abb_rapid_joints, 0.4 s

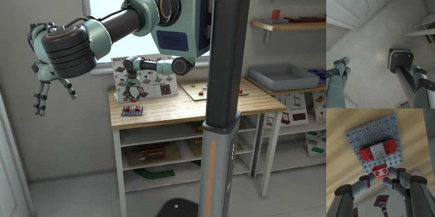R joints 12 -1 77 -11 -84 -12, 508 -267 74, 9 -17 -98, 97 23 5, 19, tips 0 -19 145, 12 23 147, -12 12 145. L joints -8 79 126 77 -90 125, 369 396 335, 0 0 -100, 0 -100 0, 126, tips 0 75 145, 12 -74 147, -12 -74 147. Torso joints 853. Base. Camera -362 973 717, 43 -79 -43, -88 -47 -1
T_ROB_R: MoveAbsJ [12.5,-1.1,77.3,-10.7,-84.3,-12.2], vmax, fine, tool0;
T_ROB_R: g_MoveTo 19.4;
T_ROB_R: Set_thumb [0.0,-19.1,145.1];
T_ROB_R: Set_index [11.5,23.1,146.9];
T_ROB_R: Set_middle [-11.5,11.7,144.5];
T_ROB_L: MoveAbsJ [-8.0,79.3,125.9,76.7,-89.7,125.1], vmax, fine, tool0;
T_ROB_L: g_MoveTo 126.1;
T_ROB_L: Set_thumb [0.0,75.1,145.4];
T_ROB_L: Set_index [11.5,-74.1,146.5];
T_ROB_L: Set_middle [-11.5,-74.1,146.5];
Set_torso [852.8];
Set_base [0.0,0.0,0.0];

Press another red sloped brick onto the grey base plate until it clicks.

T_ROB_R: MoveAbsJ [13.8,-2.0,73.5,-11.5,-82.1,-11.2], vmax, fine, tool0;
T_ROB_R: g_MoveTo 4.4;
T_ROB_R: Set_thumb [0.0,-11.4,142.5];
T_ROB_R: Set_index [11.5,9.1,142.3];
T_ROB_R: Set_middle [-11.5,11.7,144.6];
T_ROB_L: MoveAbsJ [-7.9,79.3,125.8,76.7,-89.8,125.1], vmax, fine, tool0;
Set_base [0.0,-0.1,0.0];
